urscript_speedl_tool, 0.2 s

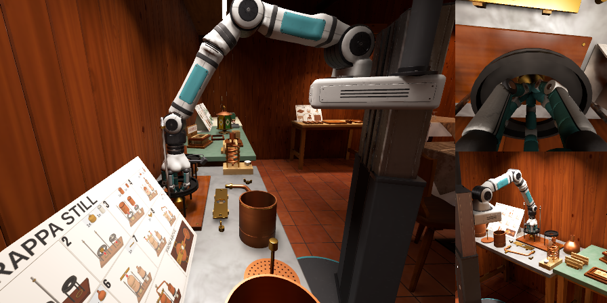R -190 342 696, -3 100 -4, -75 -4 -66, 5, tips 0 -10 145, 11 -3 146, 6 9 145, -6 8 145, -10 -4 145. Base. Camera 425, 0 26 96, 100 2 0

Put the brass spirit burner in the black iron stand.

speedl(in_tool([-0.003, -0.001, 0.026, 0.00, 0.00, 0.00]), a=5)
rq_move(255)
set_thumb([0.000, 0.000, 0.000])
set_index([0.000, 0.000, 0.000])
set_middle([0.000, 0.000, 0.000])
set_ring([0.000, 0.000, 0.000])
set_little([0.000, 0.000, 0.000])
set_base([0.000, 0.000, 0.00])
